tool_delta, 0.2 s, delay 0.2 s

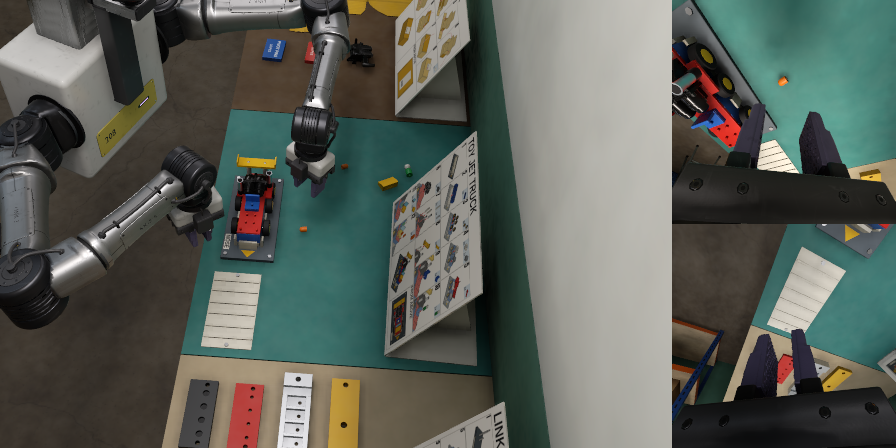R -207 1166 915, 0 100 0, 85 0 53, 18. L 5 1245 1124, 0 100 0, 79 0 -61, 37. Base. Camera 2194, 4 78 63, 100 -5 0

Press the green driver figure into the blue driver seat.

R499499500500500500500 L498501500500500500500 B488529466
